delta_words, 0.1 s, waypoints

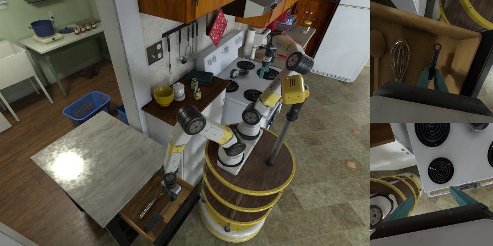R 588 803 1370, 0 100 0, 58 0 81, 110. L -77 1195 590, 5 100 -4, 81 -6 -58, 17. Camera 1992, 0 69 72, 100 1 0

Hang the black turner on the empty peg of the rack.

R right 0 tipaway 0 L right 1 up 24 near 1 tipaway 0 close 17
